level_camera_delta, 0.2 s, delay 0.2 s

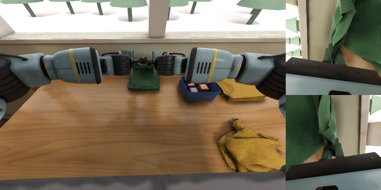R 63 298 504, -13 46 88, -7 -89 45, 10. L -63 295 501, 11 46 88, -5 89 -46, 9. Base. Head -1 50. Camera 417, 0 76 65, 100 0 0

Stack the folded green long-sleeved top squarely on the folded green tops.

R502532462503500500495 L502533462504500499495 B500500500
